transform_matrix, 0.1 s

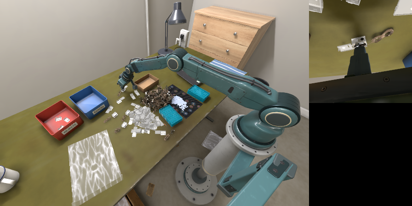R 735 168 773, 48 15 -86, -30 95 0, 0. Camera 78 448 1364, 49 -44 -75, -67 -75 0
matrix: -0.826 -0.297 0.480 0.735 -0.256 0.955 0.150 0.168 -0.503 0.001 -0.864 0.773; gripper: 0.000

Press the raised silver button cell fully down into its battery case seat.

matrix: -0.826 -0.297 0.478 0.734 -0.257 0.955 0.150 0.168 -0.501 0.001 -0.865 0.767; gripper: 0.004
